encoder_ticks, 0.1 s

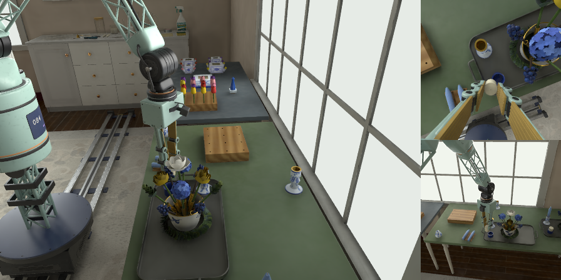R joints 29 51 98 2 32 1, 743 -388 116, 0 2 -100, -52 -86 -2, 34. Torso joints 158. Base. Camera 849 -1296 689, 4 88 -48, 100 -6 -3
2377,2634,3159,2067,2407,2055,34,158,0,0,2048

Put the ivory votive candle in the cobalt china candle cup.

2390,2644,3150,2051,2402,2057,29,158,0,0,2048
